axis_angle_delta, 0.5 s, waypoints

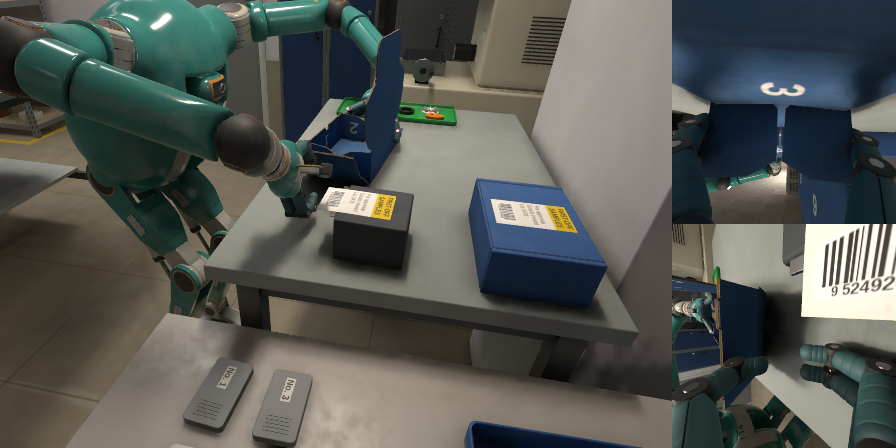R 552 -266 901, 6 79 -61, 16 -61 -77, 30, tips 0 -24 130, 12 23 130, -12 23 131. L 553 87 882, 2 -85 -53, 100 2 0, 126, tips 0 75 144, 12 -82 142, -12 -85 138. Base. Camera 822 -882 1246, -28 79 -54, 93 35 3

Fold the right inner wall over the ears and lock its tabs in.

right position: -0.1 2.4 -0.3; rotation: 0.94 -0.07 -0.32 2.1; gripper: 3.1; thumb: 0.0 0.0 0.0; index: 0.0 0.0 0.0; middle: 0.0 0.0 0.0
left position: 0.0 0.0 -0.1; rotation: -0.20 -0.98 0.07 0.4; thumb: 0.0 -0.2 0.1; index: 0.0 1.6 0.7; middle: 0.0 0.3 0.2
base: 0.0 0.0 0.0
